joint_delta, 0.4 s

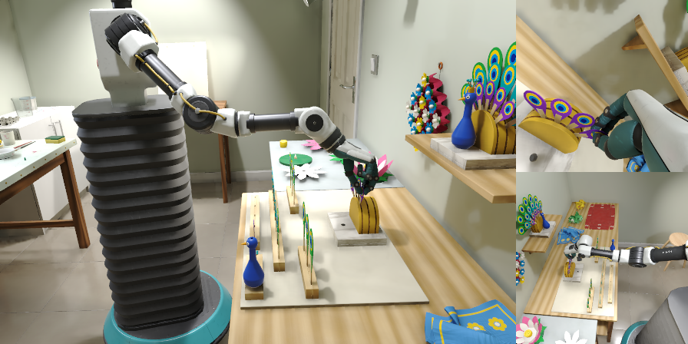R joints 35 31 54 16 -48 -4, 582 -573 934, 7 -23 -97, 96 -24 12, 0, tips 15 40 124, 24 51 125, 6 52 125, -10 43 56, -22 42 51. Torso joints 445. Base. Camera 128 -1396 1332, 19 92 -35, 97 -22 -4

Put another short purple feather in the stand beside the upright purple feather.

R501498496500502499501t500496500i500503500m501503500r500499500l501500500 B500500500
